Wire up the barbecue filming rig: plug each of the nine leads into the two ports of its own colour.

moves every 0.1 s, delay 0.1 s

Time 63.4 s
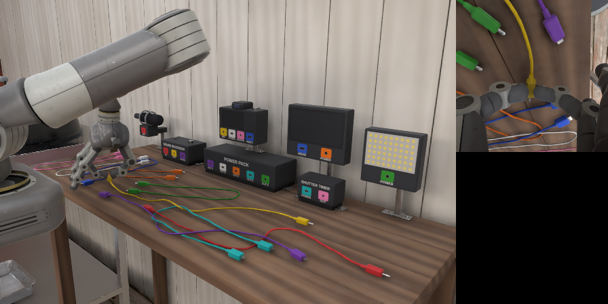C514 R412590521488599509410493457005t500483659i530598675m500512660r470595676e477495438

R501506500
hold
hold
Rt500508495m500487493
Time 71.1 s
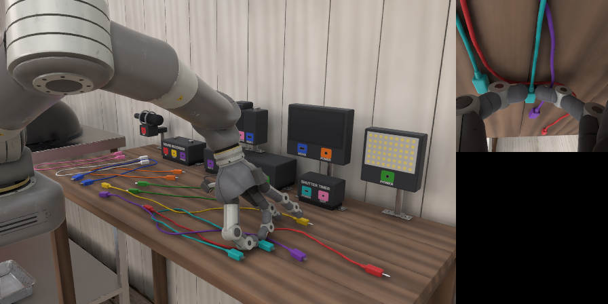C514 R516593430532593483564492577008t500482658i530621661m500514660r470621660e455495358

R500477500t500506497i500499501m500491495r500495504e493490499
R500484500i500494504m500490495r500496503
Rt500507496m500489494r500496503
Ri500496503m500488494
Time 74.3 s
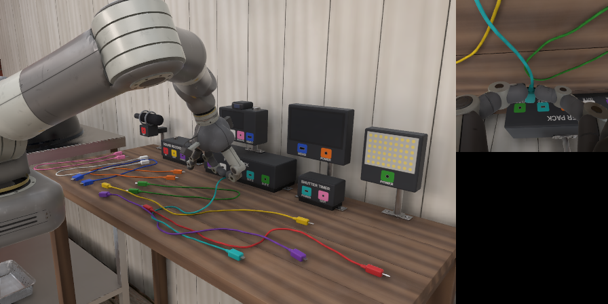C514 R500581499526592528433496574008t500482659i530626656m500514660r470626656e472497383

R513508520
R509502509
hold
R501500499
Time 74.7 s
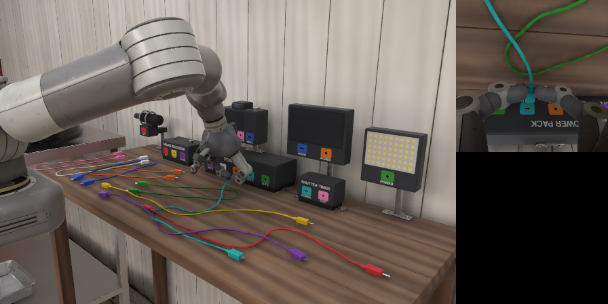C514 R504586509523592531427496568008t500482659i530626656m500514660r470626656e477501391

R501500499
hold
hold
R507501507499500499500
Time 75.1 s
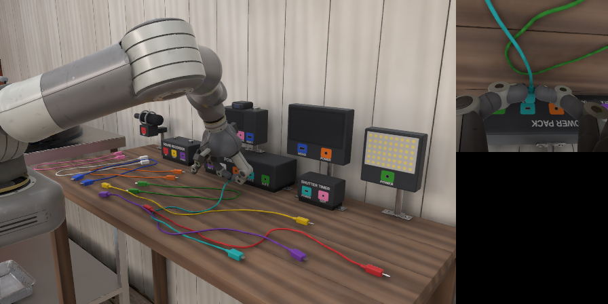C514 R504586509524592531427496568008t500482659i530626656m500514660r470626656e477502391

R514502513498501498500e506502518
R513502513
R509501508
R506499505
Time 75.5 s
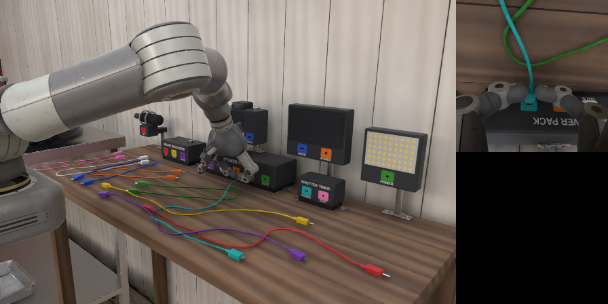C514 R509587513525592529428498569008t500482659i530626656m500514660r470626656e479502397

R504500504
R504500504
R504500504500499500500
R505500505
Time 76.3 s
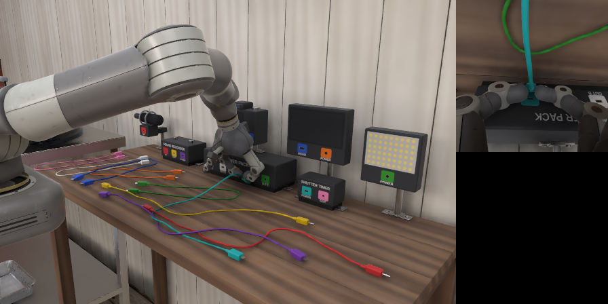C514 R513587517525592530427498568008t500482658i530626656m500514660r470627655e480503401

hold
R498499499500501499500
R496498496500502499500r500499501
R496499497
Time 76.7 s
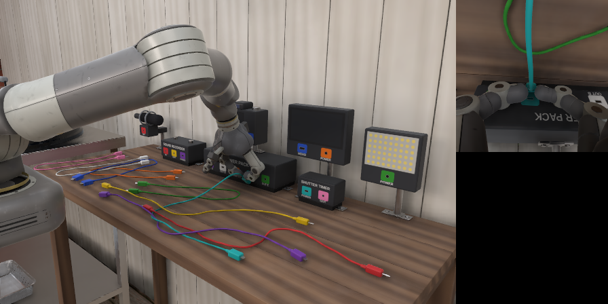C514 R512587517525592530426498568008t500482658i530626656m500514660r470626655e480503400

hold
hold
hold
R496497495r500501499e499501494
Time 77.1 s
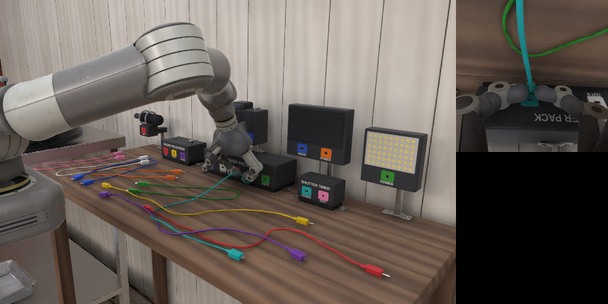C514 R512587516526592530427499568008t500482658i530626656m500514660r470626656e480502400

R490494489
R481487480
R475483475e488487475
R479496480e492496480
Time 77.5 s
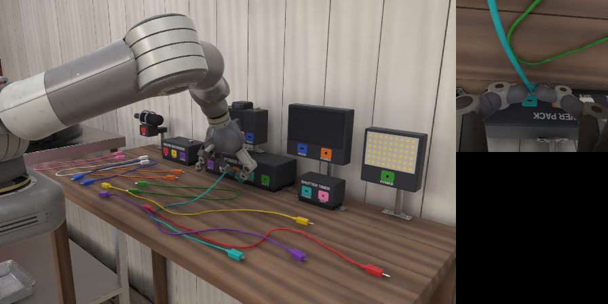C514 R506583510526592530427499568008t500482658i530626656m500514660r470627655e478500395

R489514489
R502516502
R510507510
R508502509
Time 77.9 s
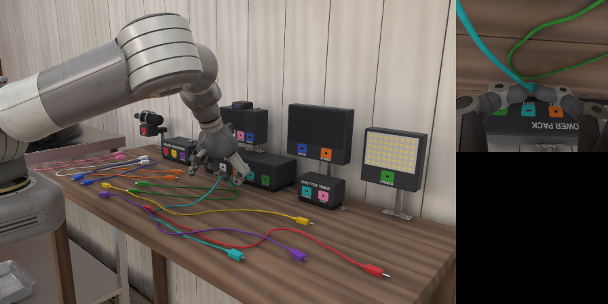C514 R503586507526592530427499568008t500482658i530626656m500514660r470627655e476500390

hold
hold
hold
R495492491
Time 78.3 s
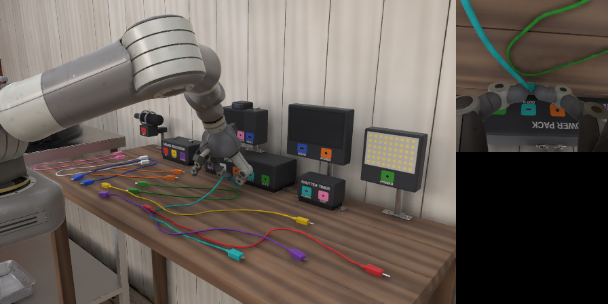C514 R504587509526592529427499568008t500482658i530626656m500514660r470627655e477501392

R492483479500500501500e490492478
R499479464500500502500e484494463
R509481454501499503500e478497454
R515490448501498503500e476504451
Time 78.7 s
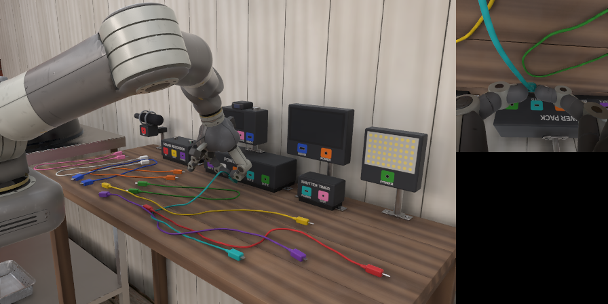C514 R503580497524592530427497568008t500482658i530626656m500514660r470627655e473498383

R516501446500498503500e476508454
R516517450500498504500e480515461
R514528458500498503500e485519469
R508530475e494517484
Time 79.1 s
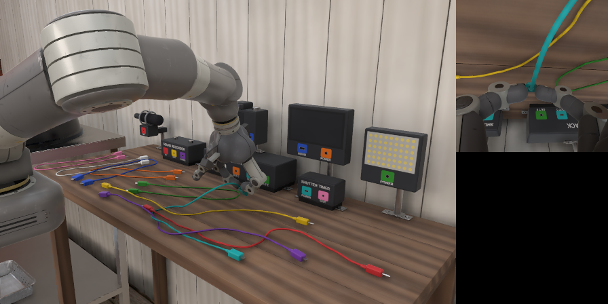C514 R510583474519593532425492565008t500482658i530626656m500514660r470627655e462502363

R502526492
R499518501
R500510501
R500504500
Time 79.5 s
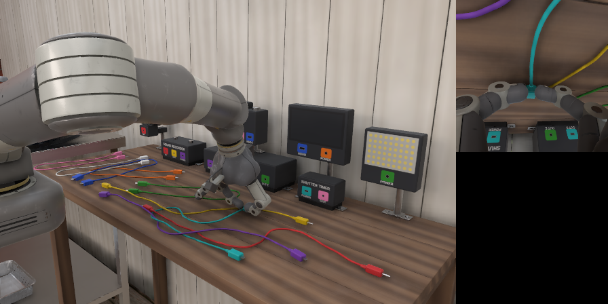C514 R511593470518593532424492565008t500482658i530626656m500514660r470627655e461508359

hold
hold
Rt500504498m500493497
Rt500501500m500499500
Rt500498500m500502500
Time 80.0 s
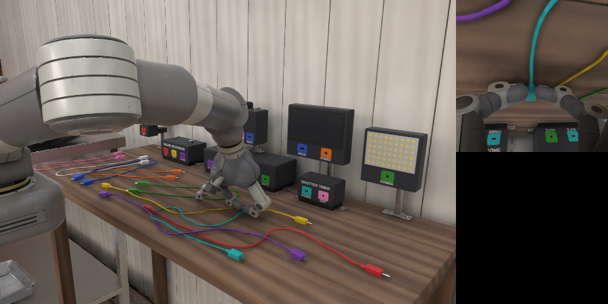C514 R511593470518593532425492565008t500482658i530626656m500514660r470627655e462508359

Rt500497500m500503500
Rt500495500m500505500
Rt500495500m500506500r500499501
Ri500499501
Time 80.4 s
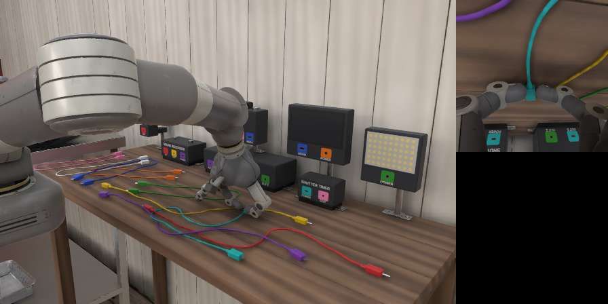C514 R511593470518593532425493565013t500480658i530626656m500516661r470627655e462508359

Rr500498501
Rr500499501
hold
R500496500
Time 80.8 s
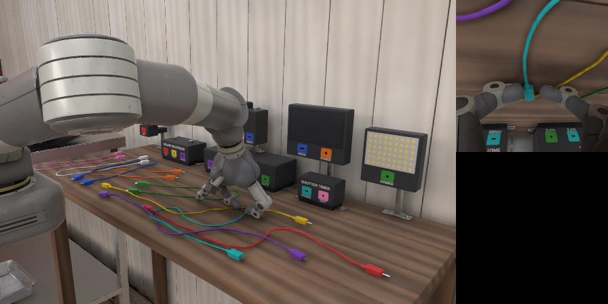C514 R511593470518593532425493565021t500477658i530625656m500521661r470625656e462508359

R500489500t500501500r500499501
R500483500
R501480500e497493500
R502484501
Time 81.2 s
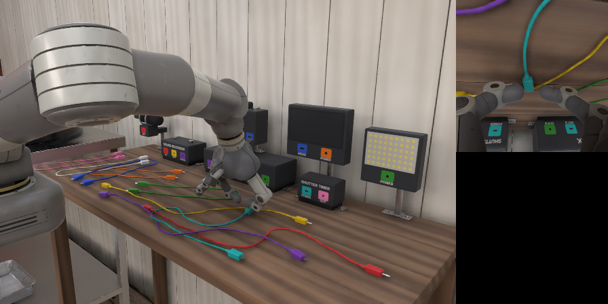C514 R511588470518593532424493565021t500477658i530625657m500521661r470625657e461505359

hold
R500499500
hold
hold
R501508500500495500500
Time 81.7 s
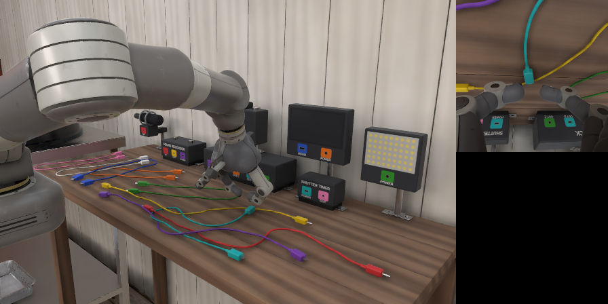C514 R511585470518593532425492565020t500477658i530625657m500521661r470625657e460504359

R502517499500490500500
R502519499500491500500
R501517500500494500500
R500513500
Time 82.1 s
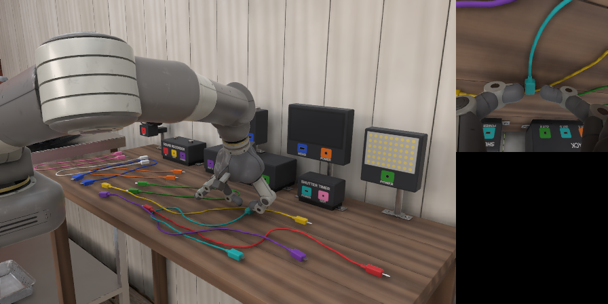C514 R512591470514593533417493556020t500477658i530625657m500521661r470625657e461508359

R499510500
Re501507498
R500501500
hold
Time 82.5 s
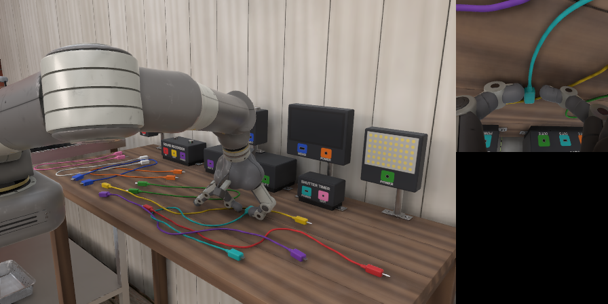C514 R512595470514593534417492555020t500477658i530625657m500521661r470625657e462511359

Rt500499500
Rt500503500m500495499
R500500501t500504500m500494499
hold
R500500501t500504500m500495500
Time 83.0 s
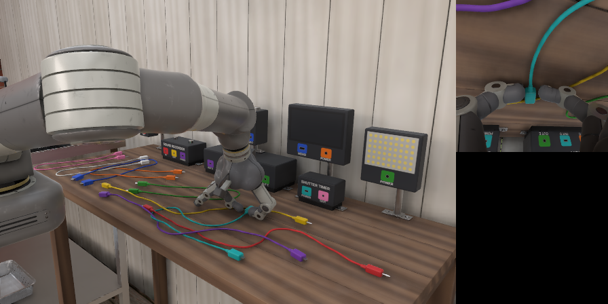C514 R512595470514593534417493555015t500479658i530625657m500518660r470625657e462511359

R500499500t500499500m500499500
R500495500t500508495i500496503m500485491r500496503
R500490500t500517488i500493506m500472479r500493506
R500482500t500518489i500493506m500474482r500493506
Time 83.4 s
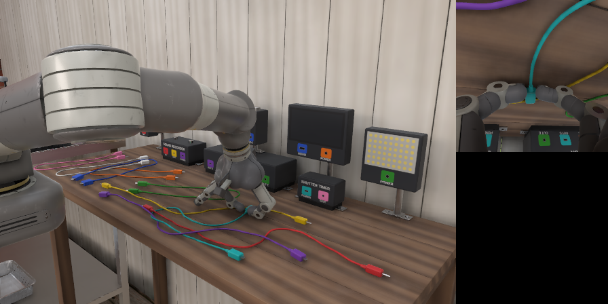C514 R512594470514593534417493555011t500481658i530625657m500515660r470625657e462510359

R500477500t500515491i500492506m500479487r500492506
R500484501t500513492i500492506m500482491r500492506
R500495500i500492506m500483491r500492506
Rt500515490i500492505m500481489r500492505
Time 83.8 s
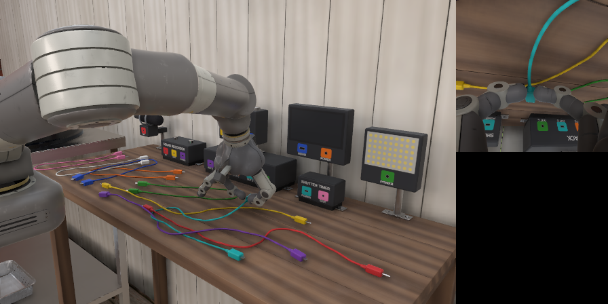C514 R512586470514593534417493555008t500481659i530615665m500512658r470614665e461506359

Rt500516489i500492505m500480488r500492505
Ri500509494r500509493
Ri500519485r500519485
hold
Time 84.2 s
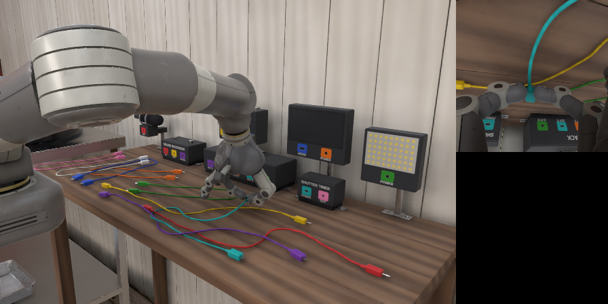C514 R512586470514593534417493555008t500481659i530609669m500512659r470608669e461506359

hold
hold
hold
hold
hold
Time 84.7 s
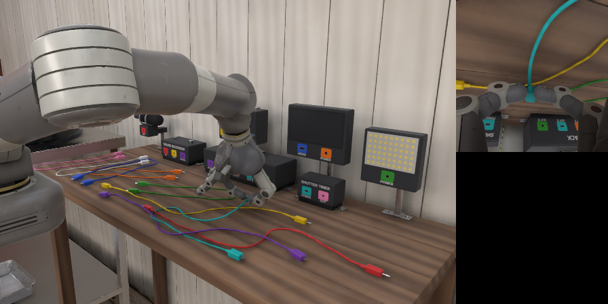C514 R512586470514593534417493555008t500481659i530621661m500512659r470626655e461506359

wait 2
R498489506
R494479513500502498500e501488508
R486480528498506495500e507481520
R479486543497509493500e515475535
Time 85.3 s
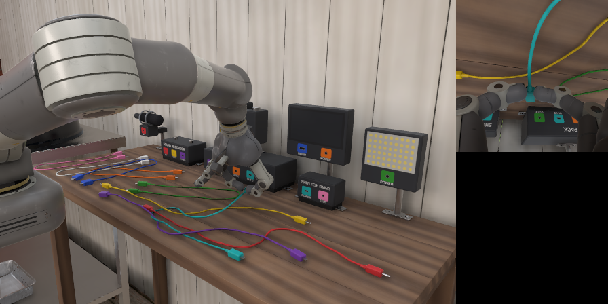C514 R510581474517593533418495557008t500481659i530621661m500512659r470626655e461503360

R477496551497510492500e520475548
R478506550497510492500e522480557
R486517547497508493500e523490560
R495523544498506495500e522500559
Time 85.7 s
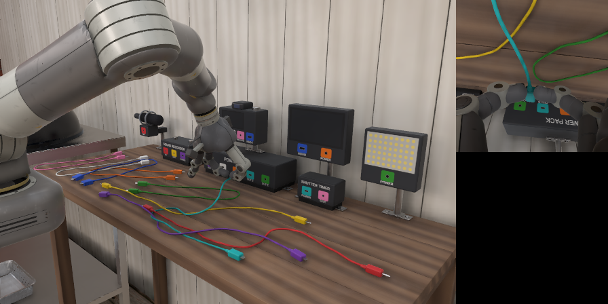C514 R501580496532592524428507569008t500481659i530621660m500512659r470626655e469493381

R506517533499504497500e516507542
R513508520
R510503509
hold
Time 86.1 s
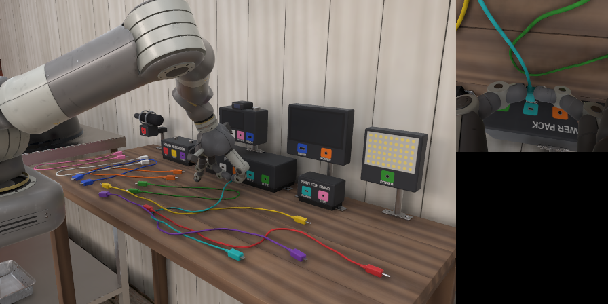C514 R504587509536591521432511572008t500481659i530621660m500512659r470626655e477494400

hold
hold
hold
R507500507501500498500
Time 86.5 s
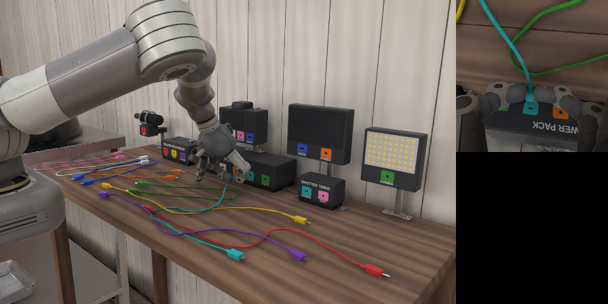C514 R505587509536591521431511572008t500481659i530621660m500512659r470626655e477495400

R513500513501500496500
R512500512
R507500508
R505500505500500499500
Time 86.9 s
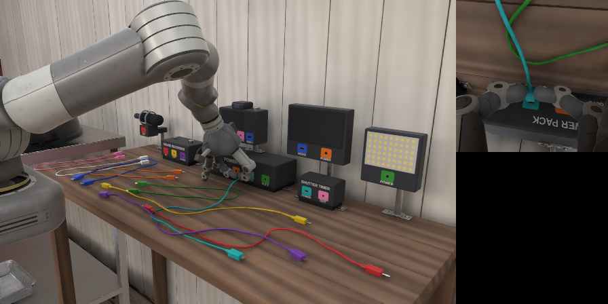C514 R509587513539589522432512572008t500481659i530621660m500512659r470626655e478495404

R504500505
R503499504
R503499502
R504500503501499500500
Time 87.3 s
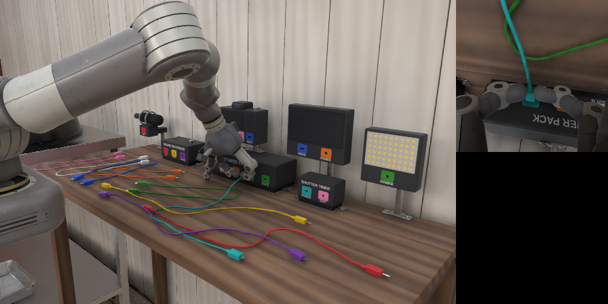C514 R510587515540589522432513572008t500481659i530621660m500512659r470626655e478495406

R504500504
R504500504e502505501
R504500505500499500500
R504500505
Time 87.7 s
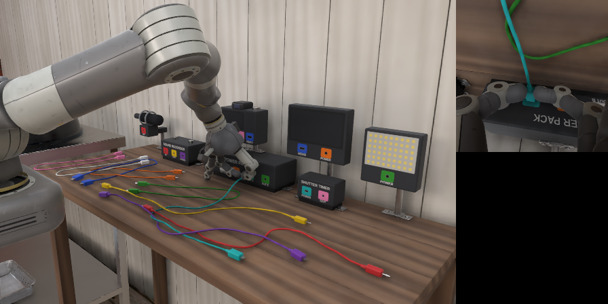C514 R511587515540589522432512572008t500481659i530621660m500512658r470626655e479496406

hold
hold
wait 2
R501501504501503499500
R499501504502507498500
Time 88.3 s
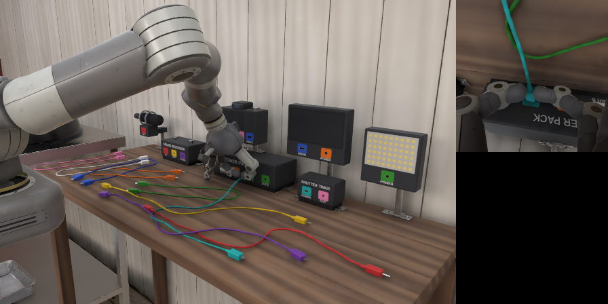C514 R511587515540589522432512572008t500481659i530621660m500512658r470626655e479496406

R500501504
R503500504r500499502
R504500505r500495505
Rr500493507
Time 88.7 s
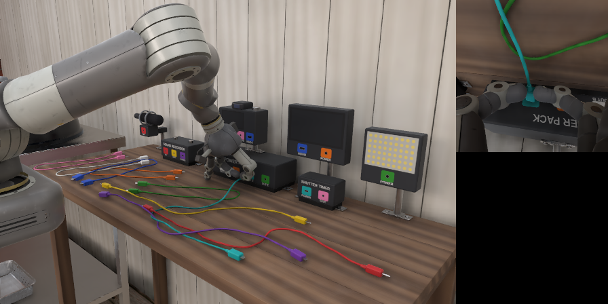C514 R510587515542588522435512575008t500481659i530621660m500512658r470626655e479496406

Rr500495505
Rr500496504
Rr500497502
R502500503499504500500
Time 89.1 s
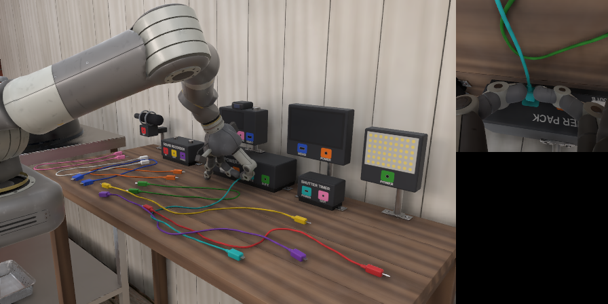C514 R510587515541588523434512574008t500481659i530621660m500512658r470625657e479496406

R501500503499505500500
R504500505
R507500508499504500500
R510500511r500502499
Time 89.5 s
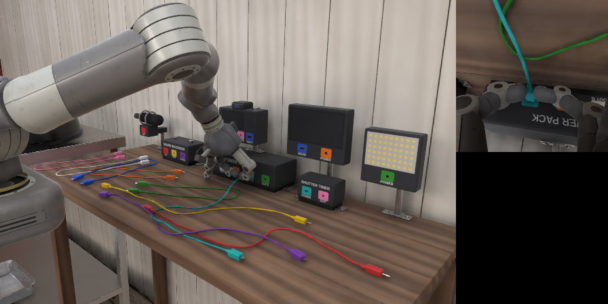C514 R510587515541588522435512575008t500481659i530621660m500512658r470625656e479496407

R511500513
R510500513r500500501
R508500512r500500501
R504500508r500499501e502502512
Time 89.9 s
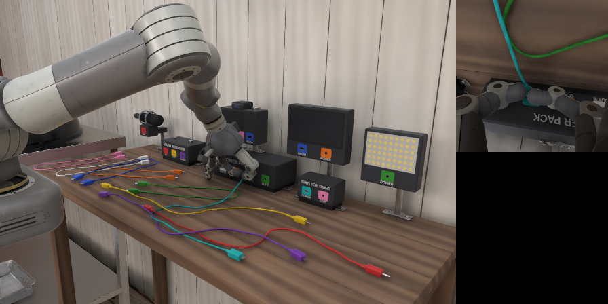C514 R511587516541588523432512572000t500482660i530621660m500501649r470626655e479496407

R501500504
hold
hold
hold
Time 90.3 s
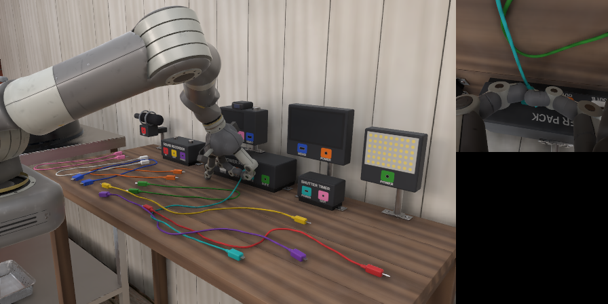C514 R511587516541588523433512573000t500482660i530621660m500501649r470625656e479497406

hold
R503500505t500495498i500503497m500524513
Rt500494498m500529515
Rt500493497m500532515r500501499
Rt500496500i500503497m500511504
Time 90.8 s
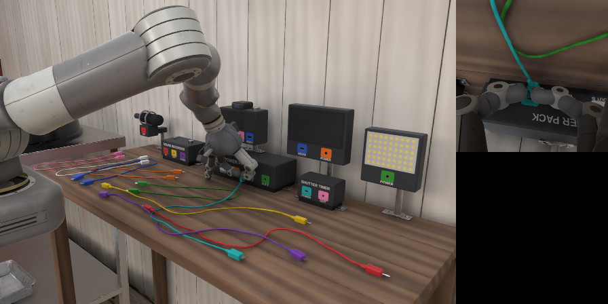C514 R511587516541588523433512573012t500480658i530620661m500516659r470625656e479497406

Rt500499500i500503497m500497498
Ri500503497m500491497r500500499
Ri500503497r500499500
Rt500501501i500503497m500497499
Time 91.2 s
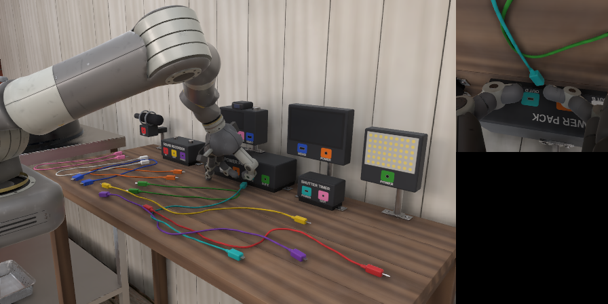C514 R511587516541588523433512573025t500476657i530618663m500524661r470626656e479496406

R502498504r500498501
R500495501i500505496r500499501
R496490497r500497503
R493484492i500505496
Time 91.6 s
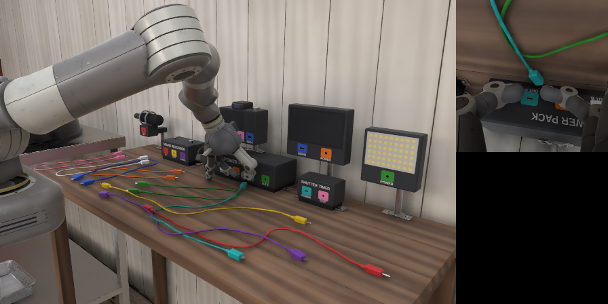C514 R510586516541588522434513574021t500477658i530616664m500521661r470624656e478496407

R491484490i500505496r500499502
R492488492i500504496r500501500
R495494495r500501499
Ri500504496
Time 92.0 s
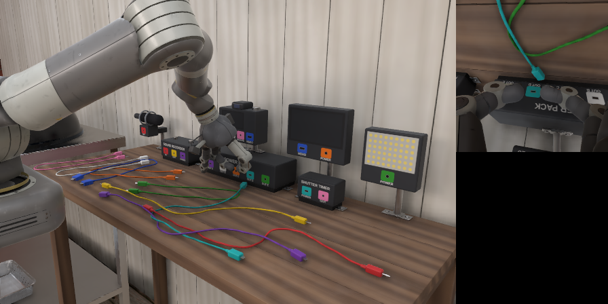C514 R507580512542588520437513577021t500477658i530621660m500521661r470624657e476490404

Rr500501499
R500499500r500505496
Rr500505496
R498499498r500502498e501502497
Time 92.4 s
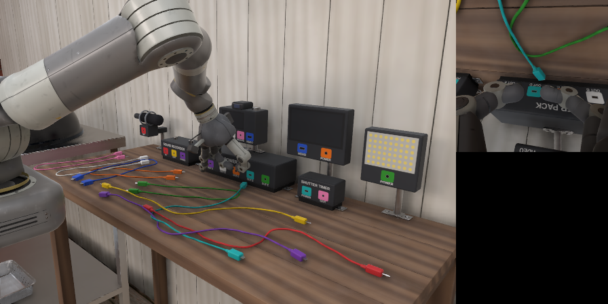C514 R506580512542588520438513577021t500477658i530621660m500521661r470623659e475490404

R494498494e499500494
R492492491500498501500r500500499e496496488
R491484490501495502500e493495481
R499488497502489505500r500504496e497505479
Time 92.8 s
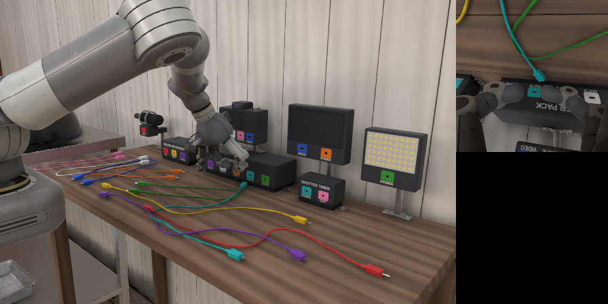C514 R504578510542589520437512577021t500477658i530621660m500521661r470622659e474489401

R512500510502482510500r500505496e508525485
R520511518502477513500i500505496e516538495
R520516519502476513500e517539504
R515517514502481510500i500503497r500501499
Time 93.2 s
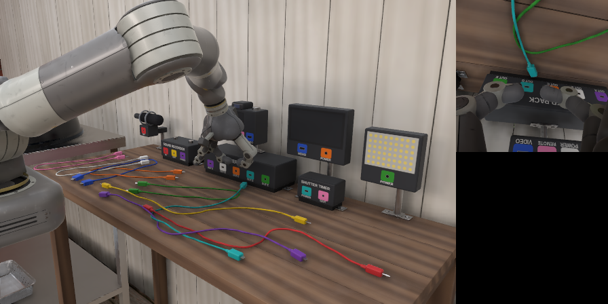C514 R507577513523592531419501558021t500477658i530622659m500521661r470624658e477498395

R507519507501490504500
R502516502
R500507500
hold
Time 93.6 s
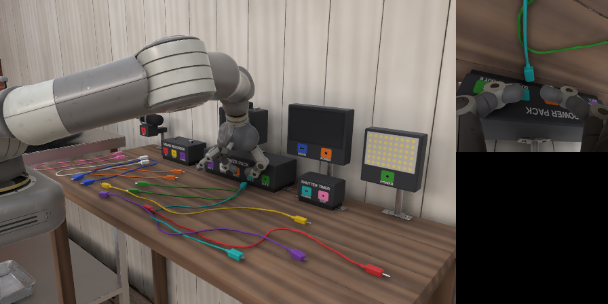C514 R511585517509593535410492543021t500477658i530625657m500521661r470625657e481507397

hold
R500509499500500500500
R500517498
R500520498e503514498
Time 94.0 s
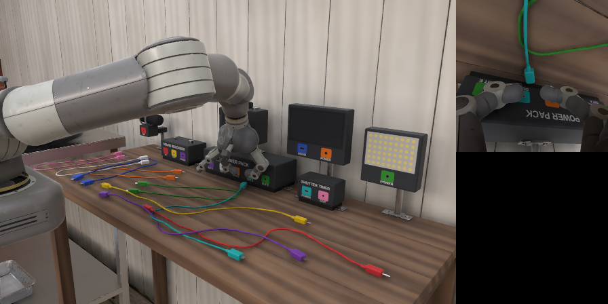C514 R511587516509593535410493543021t500477658i530625657m500521661r470625657e481508397

R500518499e503514499
R500514499e502509500
R500510500500499500500e501504500
hold
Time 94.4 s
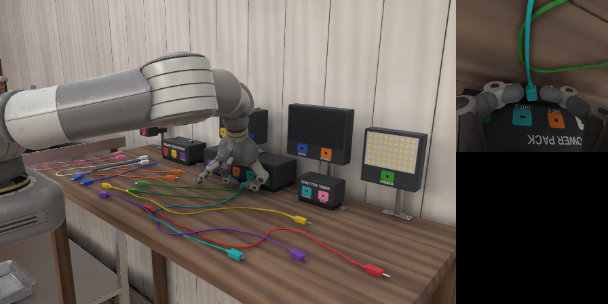C514 R511594516509593535410492543021t500477658i530625657m500521661r470625657e482513397

R499503500
hold
Rt500499501
Rt500503501m500495500
R499502501t500504501
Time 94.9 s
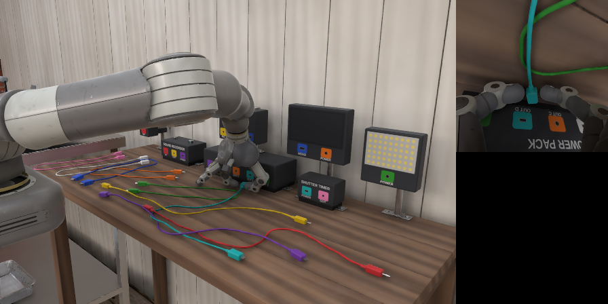C514 R511595516509593535409493542020t500478657i530625657m500521661r470625657e482513397

R499502502m500494500
Rt500503501m500494500
Rt500498500m500499499
R499497501t500507496i500496504m500484490r500497503
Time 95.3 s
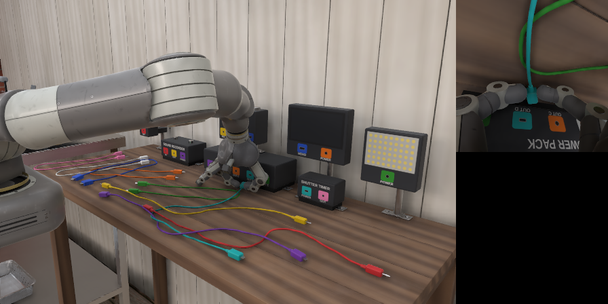C514 R511595516509593535410493542012t500481657i530625657m500516661r470625657e482513397

R500492501t500517489i500493506m500471478r500493506
R500482500t500521486i500493506m500468475r500493506
R501476500t500519488i500492506m500473481r500492506
R500483500t500522484i500492506m500471479r500492506
